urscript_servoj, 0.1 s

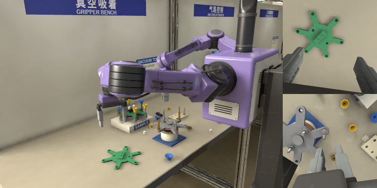R joints 114 25 65 104 -47 -85 45, 458 -50 198, 0 0 -100, 77 -64 0, 23. L joints 128 72 49 114 -52 -97 44, 449 338 197, 0 0 -100, 40 92 0, 94. Torso joints 835. Base. Camera -254 926 585, 64 -71 -29, -75 -67 -3
servoj([1.9891, 0.4416, 1.1363, 1.8099, -0.8176, -1.4900, 0.7926]) # right
rq_move(194) # right
servoj([2.2329, 1.2590, 0.8479, 1.9965, -0.9133, -1.7007, 0.7634]) # left
rq_move(0) # left
set_torso([0.835])
set_base([0.000, 0.000, 0.0000])

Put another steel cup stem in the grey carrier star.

servoj([2.0176, 0.6222, 1.0925, 1.8862, -0.8419, -1.5133, 0.7534]) # right
servoj([2.2328, 1.2568, 0.8482, 1.9960, -0.9128, -1.7005, 0.7646]) # left
set_base([0.000, 0.000, 0.0003])
